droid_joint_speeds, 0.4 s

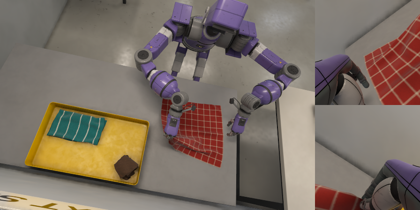R joints 122 31 -81 86 43 -72 63, 707 -103 920, 24 -2 -97, 97 -5 24, 0, tips 16 40 125, 17 52 126, 6 45 63, -10 43 56. L joints 135 60 -99 110 63 -65 59, 581 235 877, 0 0 -100, -100 -2 0, 25, tips 15 -20 124, 15 -75 125, 7 -44 75, -10 -40 66. Torso joints 291. Base. Camera 939 -240 1882, -38 4 -93, -20 97 12

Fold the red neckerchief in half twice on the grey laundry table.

[-0.07, -0.01, -0.02, -0.09, -0.25, 0.20, 0.06, 1.00, 0.000, 0.000, 0.000, 0.000, 0.000, 0.000, 0.000, 0.000, 0.000, 0.000, 0.000, 0.000, 0.00, 0.00, 0.00, 0.00, 0.00, 0.00, 0.00, 0.75, 0.000, 0.000, 0.000, 0.000, 0.000, 0.000, 0.000, 0.000, 0.000, 0.000, 0.000, 0.000, 0.000, 0.000, 0.000, 0.000]
